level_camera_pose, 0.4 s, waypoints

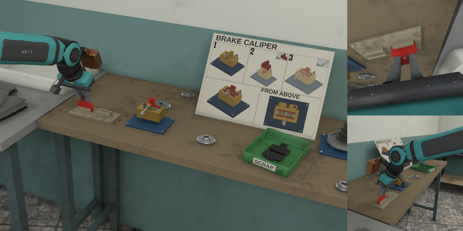R -277 638 1331, 17 88 44, -93 0 36, 19. Camera 699, 2 46 89, 100 -5 0
R431660583517588544407500536019

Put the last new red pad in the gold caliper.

R433645582517588544407500536000
